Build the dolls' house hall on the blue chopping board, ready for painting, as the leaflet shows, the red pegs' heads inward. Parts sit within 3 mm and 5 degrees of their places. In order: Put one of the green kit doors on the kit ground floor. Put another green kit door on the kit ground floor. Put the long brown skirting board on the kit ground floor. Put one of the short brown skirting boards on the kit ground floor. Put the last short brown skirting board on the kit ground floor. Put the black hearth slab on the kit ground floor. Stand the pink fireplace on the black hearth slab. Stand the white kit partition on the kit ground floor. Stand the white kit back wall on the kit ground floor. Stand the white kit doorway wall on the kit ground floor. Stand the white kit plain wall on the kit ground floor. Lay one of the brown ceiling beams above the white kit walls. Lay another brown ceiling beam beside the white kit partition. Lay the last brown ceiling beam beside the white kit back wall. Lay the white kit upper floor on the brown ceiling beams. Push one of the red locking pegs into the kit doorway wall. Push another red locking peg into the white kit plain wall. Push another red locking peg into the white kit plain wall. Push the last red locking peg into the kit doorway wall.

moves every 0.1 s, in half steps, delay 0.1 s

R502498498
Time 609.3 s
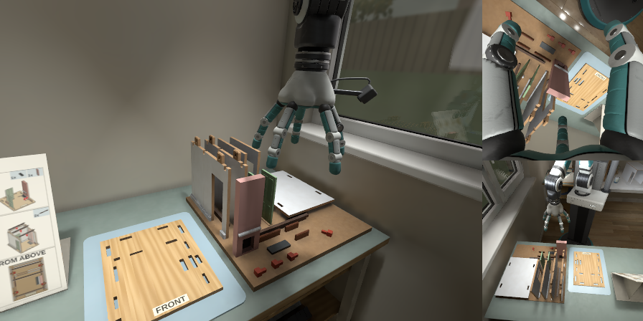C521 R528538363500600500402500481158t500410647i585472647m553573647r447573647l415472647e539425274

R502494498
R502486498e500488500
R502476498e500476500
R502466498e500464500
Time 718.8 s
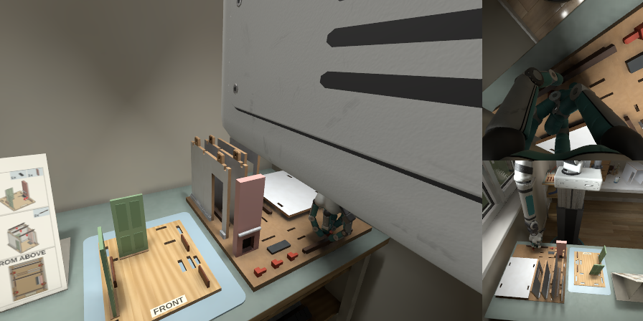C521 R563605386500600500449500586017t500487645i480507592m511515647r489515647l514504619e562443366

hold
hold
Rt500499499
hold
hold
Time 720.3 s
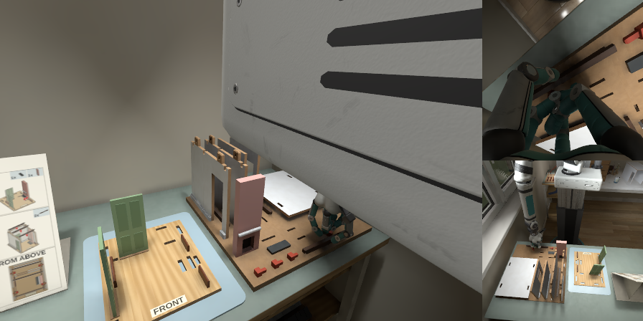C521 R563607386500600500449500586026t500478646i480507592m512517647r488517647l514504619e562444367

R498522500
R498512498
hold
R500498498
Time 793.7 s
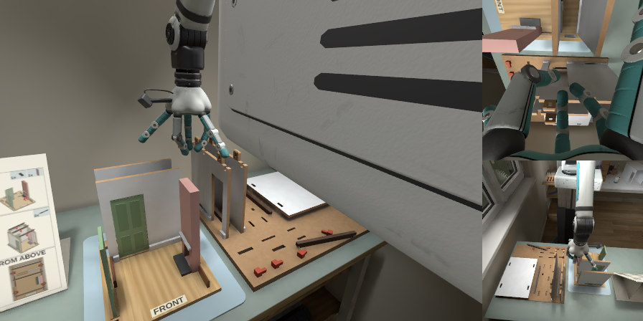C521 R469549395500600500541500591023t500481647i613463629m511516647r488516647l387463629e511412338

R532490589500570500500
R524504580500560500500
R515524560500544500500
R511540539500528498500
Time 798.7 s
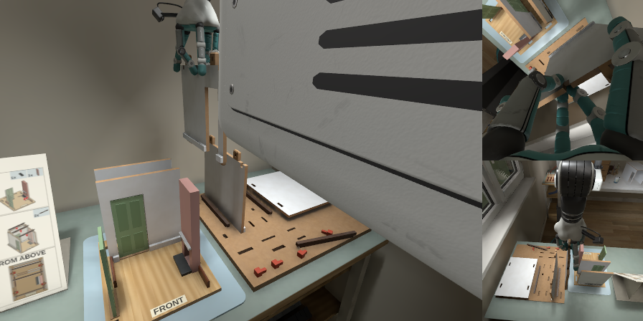C521 R469503410500600500585500552005t500489646i589471645m506508647r494508646l409471645e522400333

R425488402
R422496398
R424498398
R426500397
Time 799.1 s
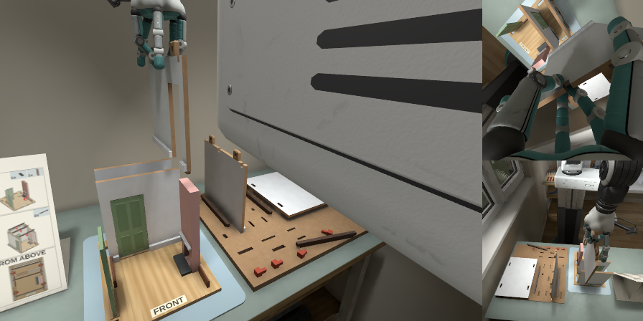C521 R452501389500600500585500552005t500490646i589471645m506508647r494509646l409471645e517395322

R426500395
R430500395m488479483r512482485l501500500
R436502398
R448510411
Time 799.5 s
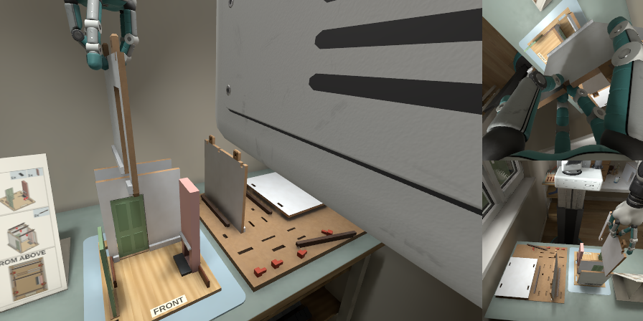C521 R436502366500600500585500552005t500489646i589471645m506508647r494508646l410471645e511393313

R461518427l501500500
R476528455
R488538475
R496550489
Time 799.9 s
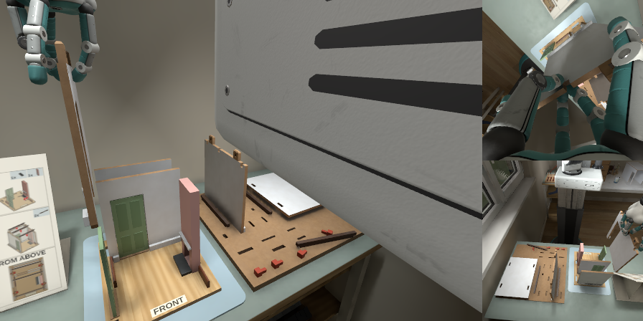C521 R428508352500600500585500552005t500489646i589471645m506508647r494508646l411471645e506394308

R501558496
R504550499
R504534499
R504514499
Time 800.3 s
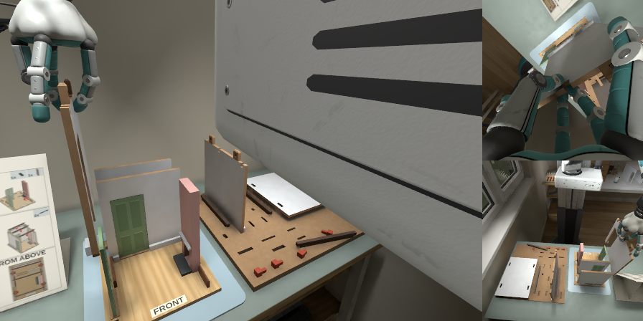C521 R427521352500600500585500552005t500489646i589471645m506508647r494508646l411471645e501399311

hold
hold
R508498501502500502500
R511500504506502503500m489478483r511482486
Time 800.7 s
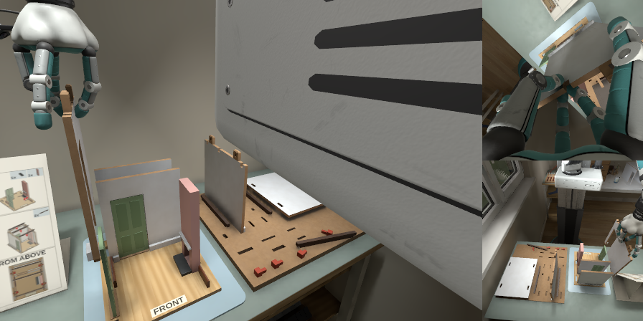C521 R428521352500600500585500552005t500489646i589471645m506508647r494508646l411471645e501399311

R511498504
R506496501502500502500
hold
hold
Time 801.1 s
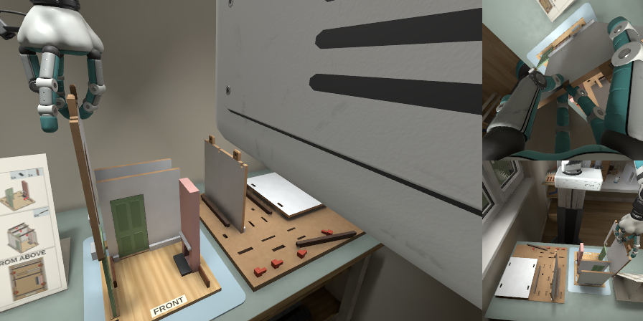C521 R429522353498600502586501552005t500489646i589471645m506508647r494508646l411471645e502398310

R505494497500502498500
hold
R502496498
hold
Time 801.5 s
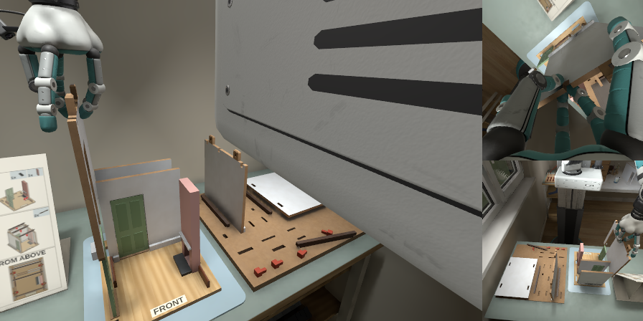C521 R429522352499600502586500551005t500489646i589471645m506508647r494508646l411471645e502398310

hold
hold
hold
R504496499502500502500
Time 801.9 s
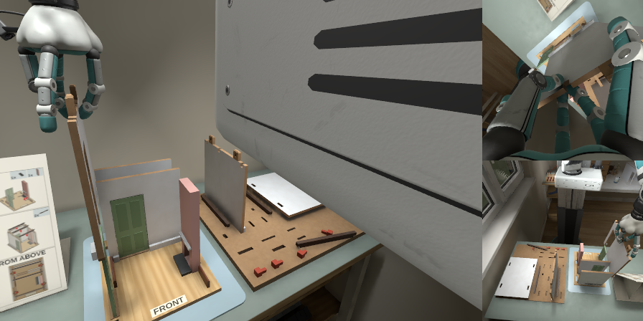C521 R429522352499600502586500551005t500489646i589471645m506508647r494508646l411471645e502399310

hold
R504496499502500500500
hold
R502496498
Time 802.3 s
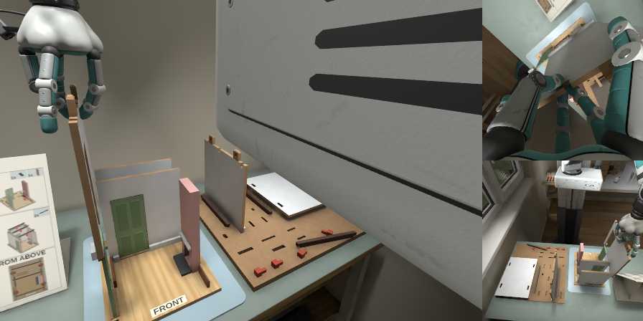C521 R429522352499600504586499551005t500489646i589471645m506508647r494508646l411471645e502398310

hold
hold
R505494497498502502500
hold
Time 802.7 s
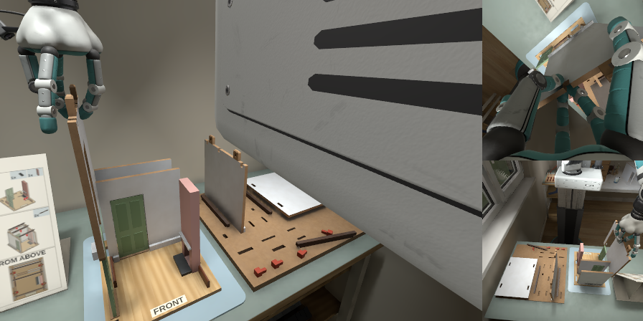C521 R429522352499600503586500551005t500489646i589471645m506508647r494508646l411471645e502398310

hold
hold
R502498500500498500500
R502498500500496498500
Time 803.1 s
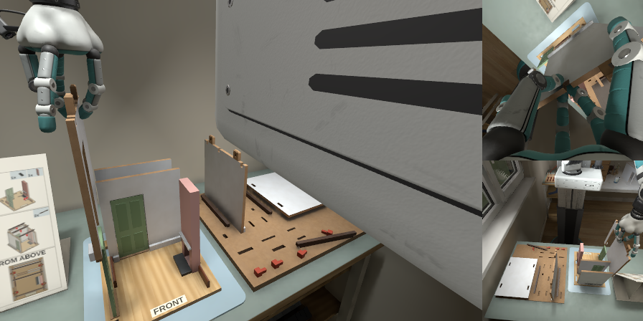C521 R429522352498600502586500551005t500489646i589471645m506508647r494508646l411471645e502398310

hold
R502496500502500500500
Rm489477482r510482486
hold
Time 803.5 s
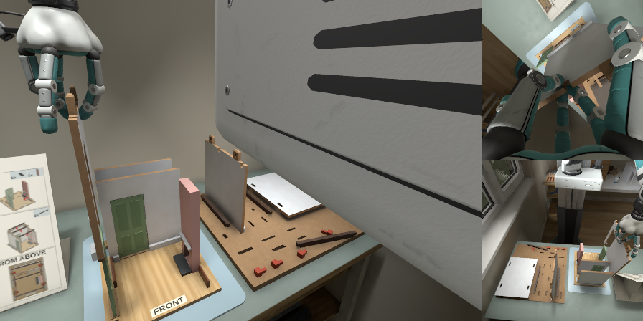C521 R428522352499600503586499551005t500489646i589471645m506508647r494508646l411471645e502399310

hold
R505494497
R505492497502502502500
hold
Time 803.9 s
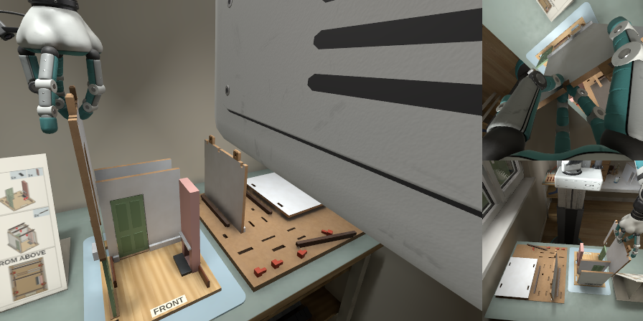C521 R429522352499600503586499551005t500489646i589471645m506508647r494508646l411471645e502399310

hold
hold
R504498499
hold
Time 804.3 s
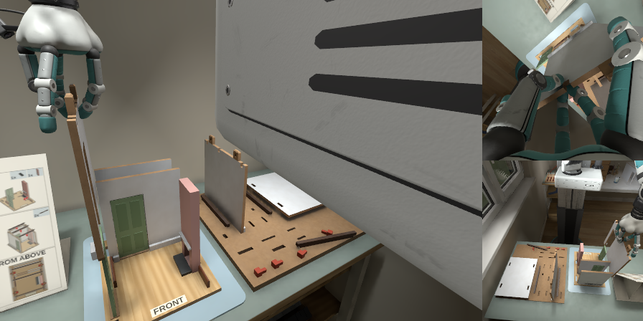C521 R429522352498600504586500551005t500489646i589471645m506508647r494508646l411471645e502398310

R504500499
R502502498
R502504498
R504504499
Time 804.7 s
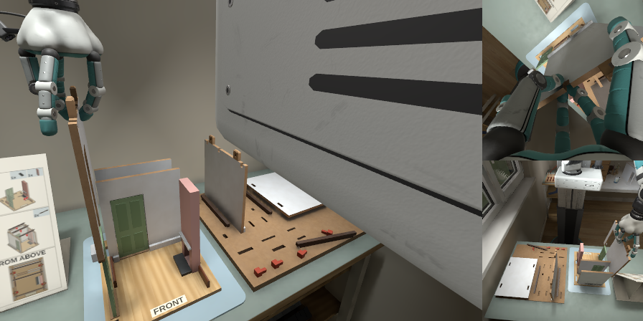C521 R429523352498600504586500551005t500489646i589471645m506508647r494508646l411471645e502399310

R504502499
hold
hold
hold
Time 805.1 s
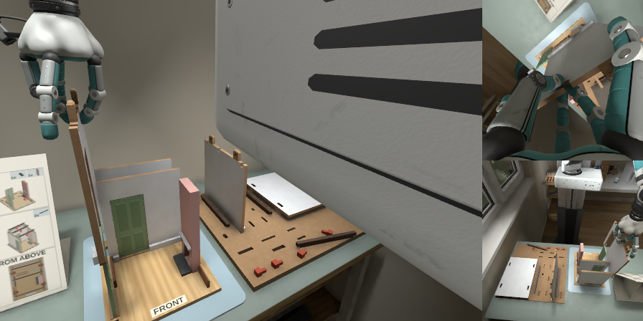C521 R429524352498600504586500551005t500489646i589471645m506508647r494508646l411471645e501399310

R502508498t501526481r509482487
R502524498
R504542499
R504556499
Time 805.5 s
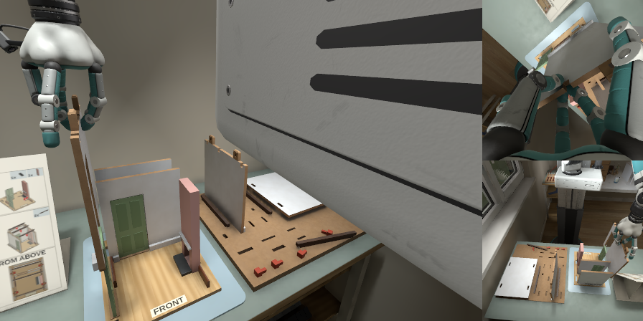C521 R429528352498600504586500551005t500489646i589471645m506508647r494508646l411471645e500400311

R504564499
R502568500
R502570500
R502570498
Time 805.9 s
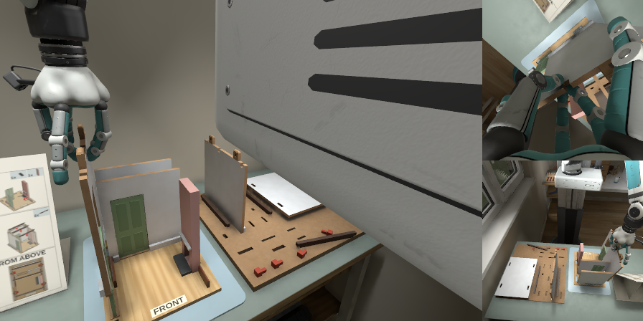C521 R429543352498600504586500551005t500489646i589471645m506508647r494508646l411471645e495407314

R504566499
R504560499
R502546498
R502530498
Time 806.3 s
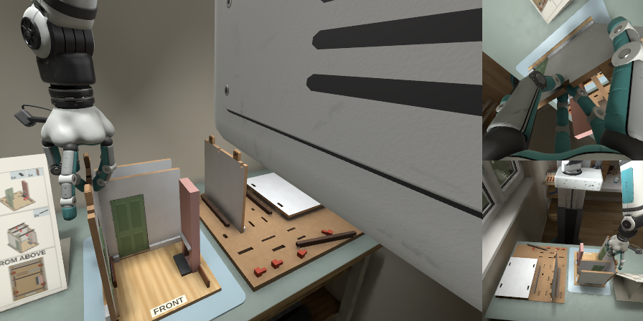C521 R429559352498600504586500550005t500489646i589471645m506508647r494508646l411471645e488418318

R504512499
R504500499
hold
hold
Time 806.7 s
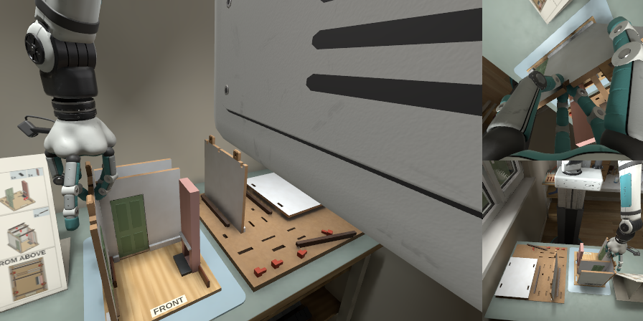C521 R429561352498600504586500551005t500489646i589471645m506508647r494508646l411471645e487420318

hold
R504494501
hold
R504496501
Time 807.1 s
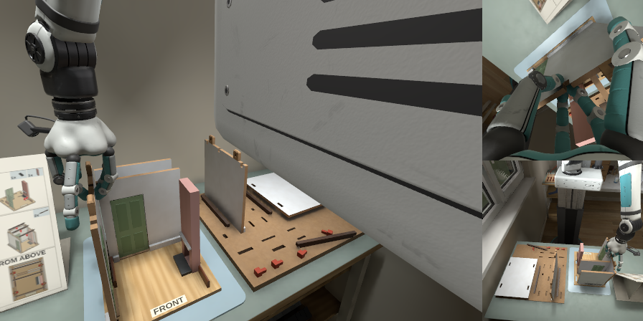C521 R429561352498600504586500551005t500489646i589471645m506508647r494508646l411471645e487420318

R502500498
R502502498
hold
R504502499
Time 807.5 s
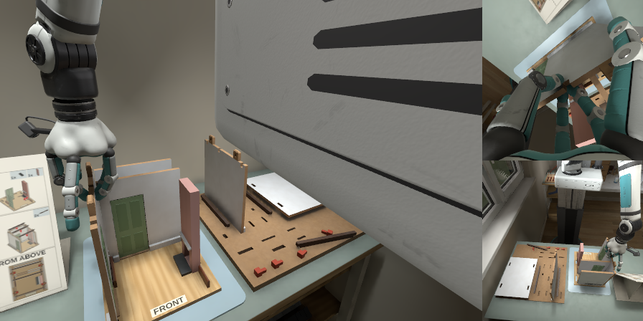C521 R429562352498600504586500551005t500489646i589471645m506508647r494508646l411471645e487420318

R502502498
R502502500t501526481m490476482r508482488
R502502500
R504502499
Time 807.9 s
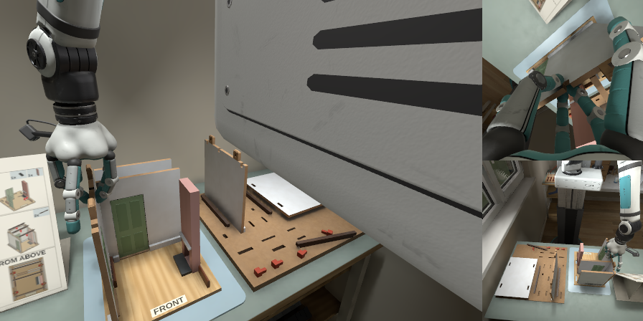C521 R429563352498600504586500551005t500489646i589471645m506508647r494508646l411471645e487421318

R502500498
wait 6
Rt501526481
Rt501526481
Rt501526481
Rt501526481
Rt501526481
R502496498t501526481
Rt501526481
Rt501526481
Rt501526481
Rt501526481
Rt501526481
Rt501526481
Rt501526481r507483488
Rt501526481
R502498498t501517489m493485490r505489493
R504500499t500503498m499497498r500498499
R504502501t500499500m501500500r499500500
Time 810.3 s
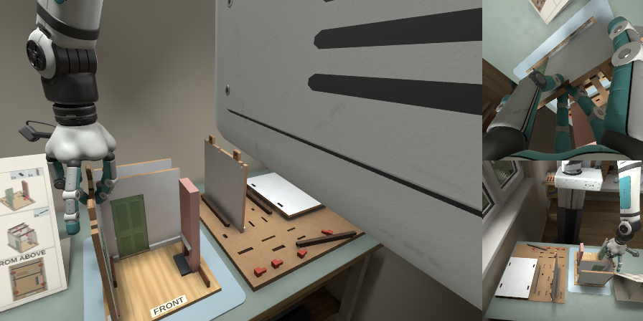C521 R429563352498600504586500551005t500489646i589471645m506508647r494509646l411471645e486421318

Rm501500500r499500500
Rt500500499m501500500r500501500
Rt500500499m500501499r500501499
Rt500497499i502499499m502503499r498503499l498500499
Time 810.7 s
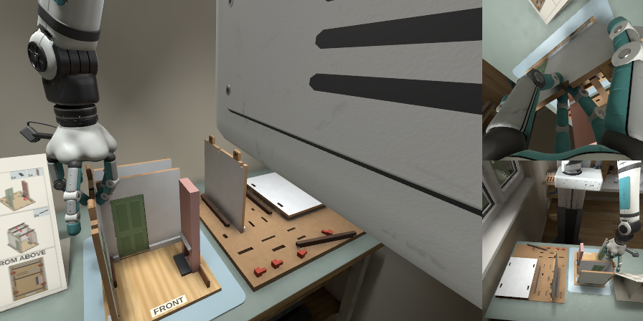C521 R429564352498600504586500551010t500487647i589471645m508510647r493510647l411471645e486422319

Rt500493500i511497494m505507499r495506500l489496494
Rt500493500i513496492m505507499r495506500l487496492
Rt500497500i516495490m503504500r497503500l484495490
Rm501501501r500501501l487496490
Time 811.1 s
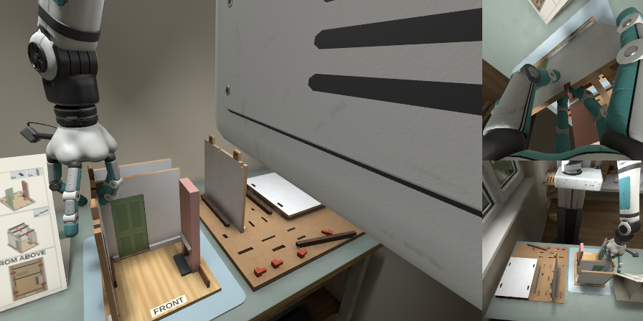C521 R429564352498600504586500551024t500480646i602467637m512516646r488516646l398467637e486422319

Ri507497495l490497493
Ri506498495l494498495
Rm499500500
Ri504499497
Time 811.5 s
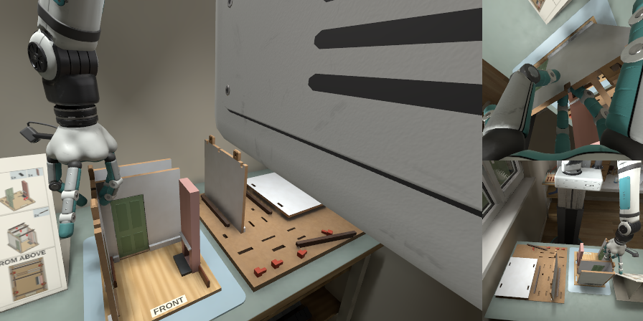C521 R429564352498600504586500551023t500480646i610464631m512516647r489516647l388464630e486422319

hold
hold
hold
R504480499r500499500
R508464500t500503499i499500501m498497498r502497498l501500501
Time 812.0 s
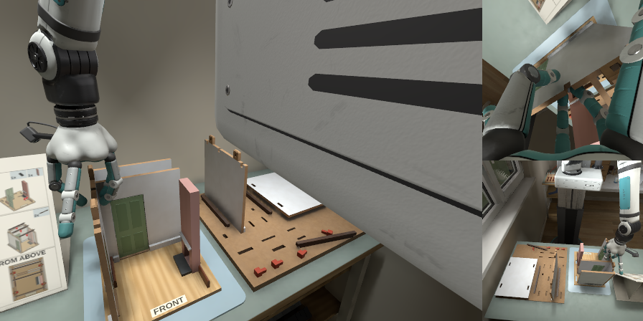C521 R429564352498600504586500551023t500480646i613463629m511516647r489516647l387464629e486422319

R523452508t500501501i500499500m500499500r500499500l500500499
R543452518t500501499i499500500m499498499r501498499l501500500
R573458534502500500500t500499501i500500499m500500501r499501501l499500499
R601468547504500503500l498499498
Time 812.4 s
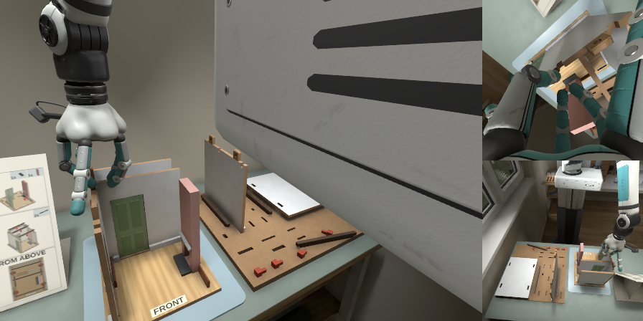C521 R435554355498600504586500551020t500482646i611464631m511515646r490514646l390464632e491414318

R616478554i504499496l498499498
R621486559502498500500i504499496l497499497
R615492568504498501500
R609492580
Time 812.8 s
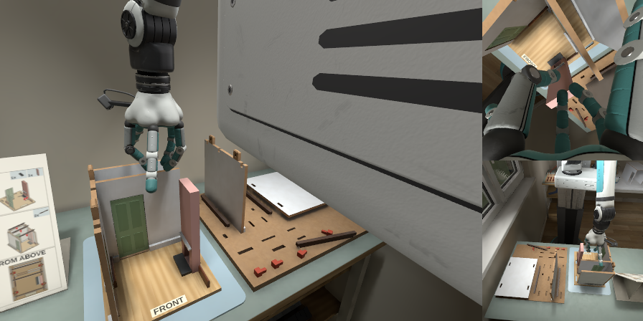C521 R460550368496600506586500551021t500481647i610464632m511515647r489515647l390464632e504405324

R597492591504500501500l497499497
R582490605504500503500
R564490616504498501500
R548492623504498501500
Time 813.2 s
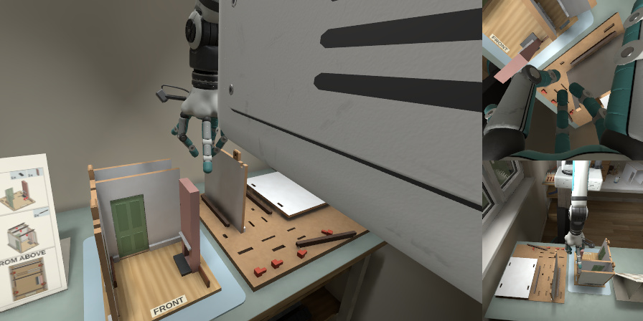C521 R479549390494599508586501552021t500481647i610464632m511515647r489515647l389464631e516404334

R536500625504500501500
R528510619506500501500
R523524594
R516534564504500503500
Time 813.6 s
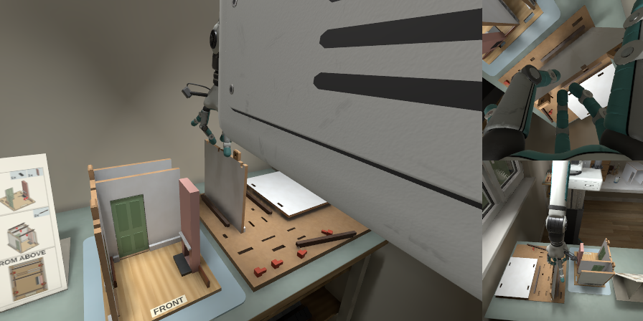C521 R486550417493599511585500552021t500481647i610464632m511515647r489515647l389464631e522412345

R508538534
R504536511502500500500
R502520500
hold
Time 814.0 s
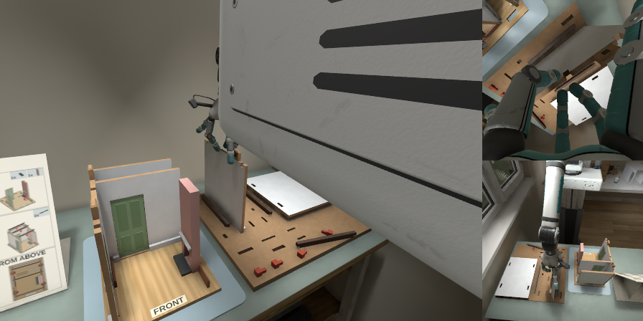C521 R487558423492599511585500552021t500481647i610464632m511515647r489515647l389464631e522422352

hold
hold
R502510498
R500520498
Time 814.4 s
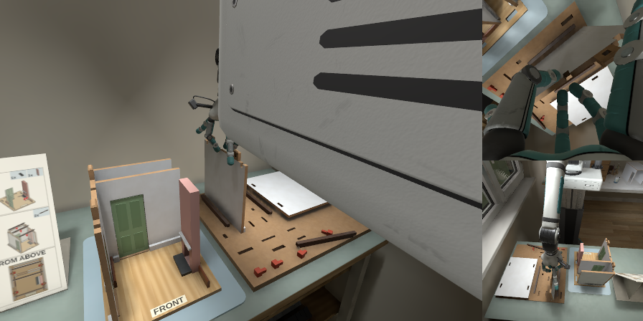C521 R487559423492599512585500552021t500481647i610464632m511515647r489515647l389464631e522423352

R500524498
R500520500
R502512500
R502502498
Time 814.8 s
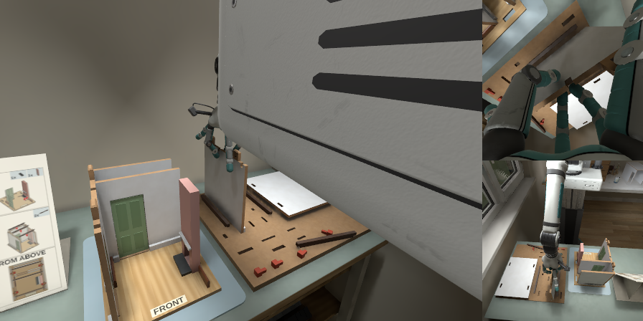C521 R487564423493599512585500552021t500481647i610464632m511515647r489515647l389464631e521426353

hold
hold
Rt500503500i503499497m499498500r502498500l498500498
Rt500506500m497496500r504496500
Rm497495500r504495500
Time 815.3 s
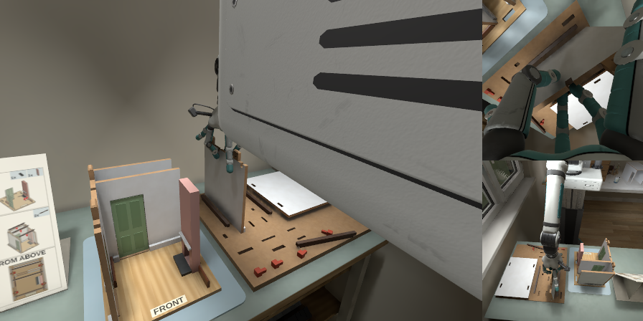C521 R487564423492599512585500552020t500482647i610464632m510514647r489515647l389464631e521426353

Rt500506500m497495500r504495500l498499498
Rt500506499m496495499r504495499
Rt500501499m496495499r504494499
Rt500507496m496495496r504494496
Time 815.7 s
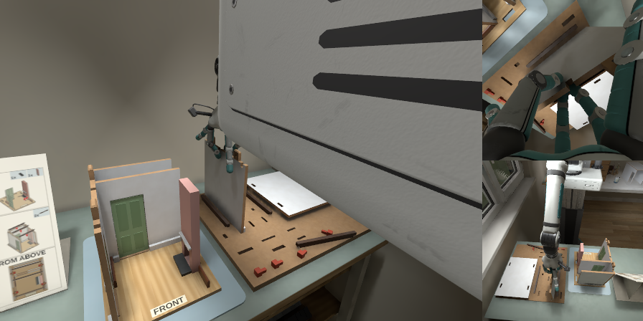C521 R487564423492599512585500552008t500488648i609464632m507510648r493510648l389464631e521426353

Rt500517489i501500500m491488490r509488490l501500501
Rt500526482i497501502m487483484r513483484l504501504
Rt500526481i494502505m486482484r514481484l507502506
Ri494502505l507502506
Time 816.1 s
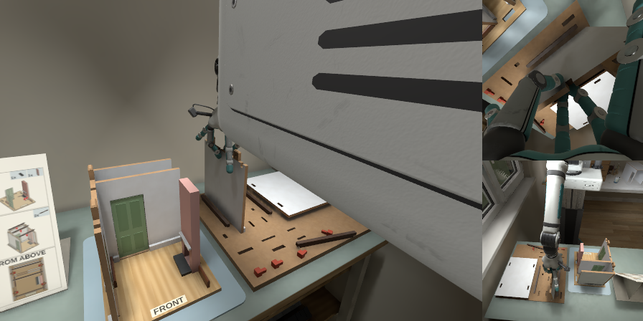C521 R487564423493599512585500552005t500489646i608465633m506508646r494508647l390464632e521426353

Ri494502505l506502505
Ri494502504r513481484l505502503
Rm487482485l503501502
Ri497501502l503501502
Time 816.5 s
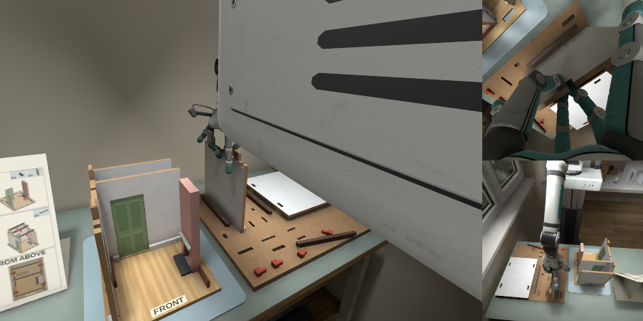C521 R487564423492599512585500552005t500489646i601467639m506508646r494508647l398467639e521426353

Ri495502503l505502503
hold
hold
R502494498i497501501m488481485l504501502
hold
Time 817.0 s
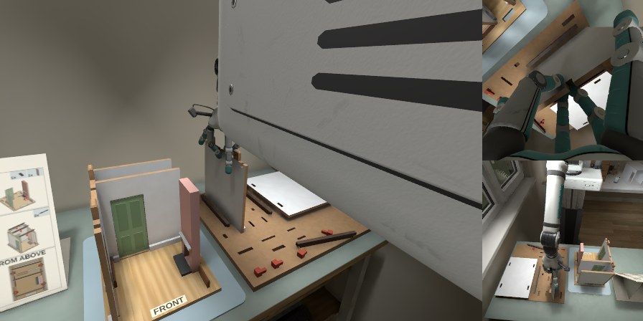C521 R487564423493599512585500552005t500489646i594470643m506508646r494508646l405469643e521426353

Ri497501501r514481484l503501502
Ri496501502l503501501
hold
Ri510496493l493498495
Ri512496493l488496493
Ri512496492l488496492
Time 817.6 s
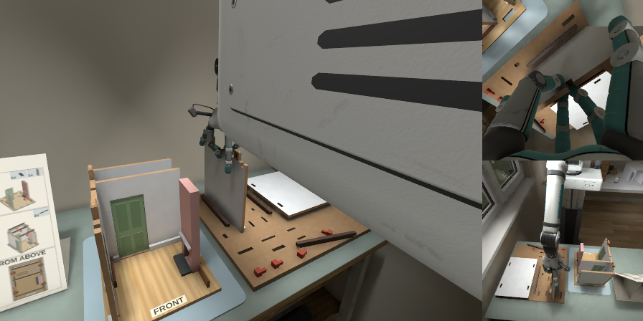C521 R487564423492599512585500552005t500489646i592470644m506508646r494508646l408470644e521426353

Ri511497492l490497492
Ri509497492l492497493
Ri508497493l491497493
Rl494498495
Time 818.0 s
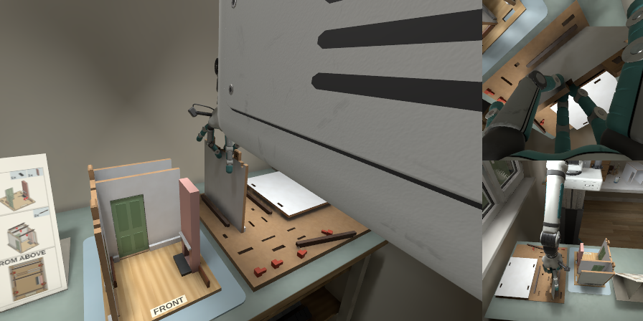C521 R487564423492599512585500552005t500489646i607465634m506508646r494508646l394466634e521426353

hold
hold
hold
R502482500
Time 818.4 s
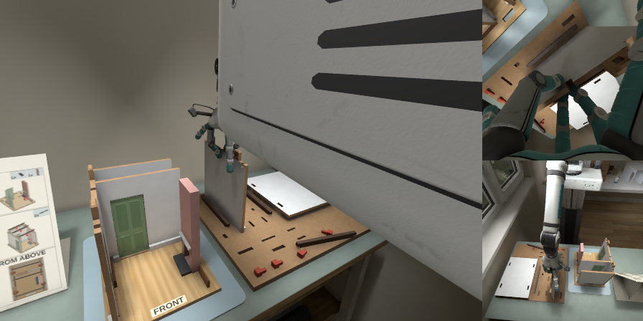C521 R487564423492599512585500552005t500489646i611463630m506508646r494508646l389464629e521426353

R502468498
R501464494
R501468484
R496476465
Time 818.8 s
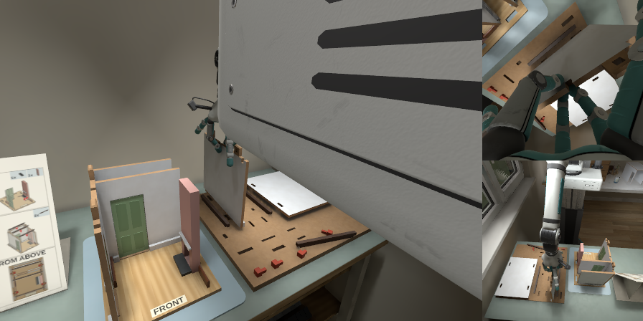C521 R486558423492599512585500552005t500489646i611463630m506508646r495508646l388464629e521423352

R493484442
R487492416
R484494399
R476492388
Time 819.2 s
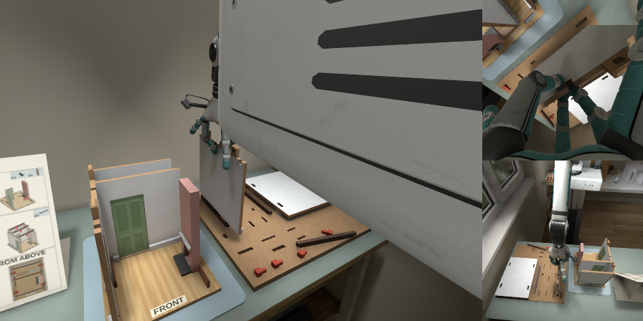C521 R484556408492599512585500552005t500489646i611463630m506508646r495508646l388464629e520415346

R467488384
R460482397
R461480417
R466486441
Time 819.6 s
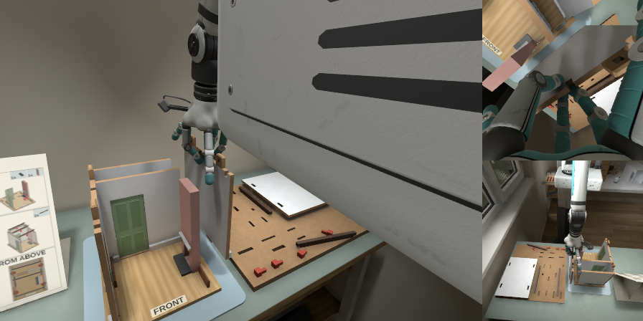C521 R475553383493599512585500552005t500489646i611463630m506508646r495508646l388464629e514405333

R475496459
R488512477
R498526491
R502532498
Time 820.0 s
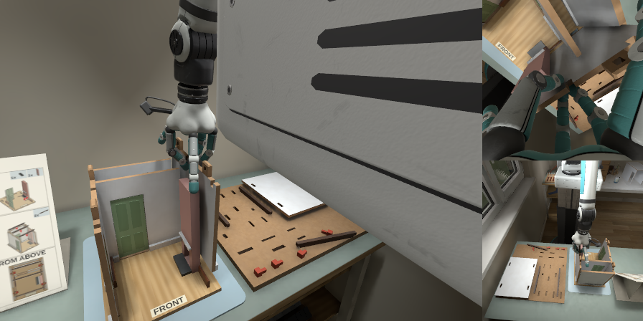C521 R471555378493599512585500552005t500489646i611463630m506508646r495508646l388464629e511405331

R504528501
R504514499
hold
R502496498
